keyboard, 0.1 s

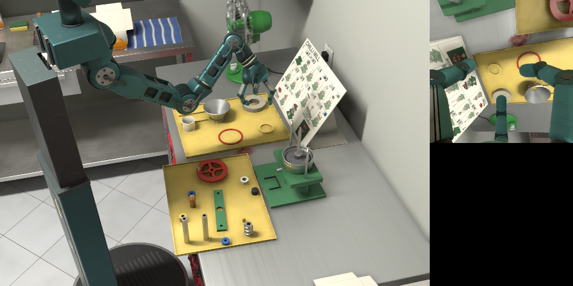R 110 1106 1566, 9 100 4, -88 6 48, 71, tips 0 -52 153, 34 20 147, -35 20 147. Base. Camera 1356, -3 64 77, 100 4 0

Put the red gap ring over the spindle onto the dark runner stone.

> a21 f1 w11 i1 l1 x20 thumb 0 6 -5 index -2 -2 0 middle 2 -2 1
